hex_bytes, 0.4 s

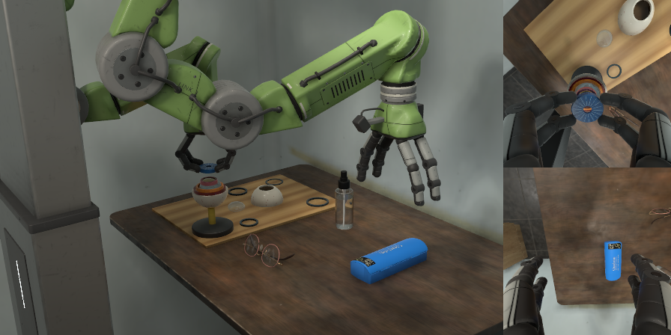R 231 450 1186, 0 100 0, -52 0 85, 126, tips 18 -74 147, 18 74 147, -18 74 147, -18 -74 147. L -123 526 1526, 0 100 1, 100 0 -8, 29, tips 18 24 130, 18 -21 130, -18 -23 131, -18 23 132. Base. Camera 679, -2 33 95, 100 5 0

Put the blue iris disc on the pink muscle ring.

7FB8008028008008000008008008008008008008008008008008008007F97F5898800800800E38800800800800800800800800800800800800800800800
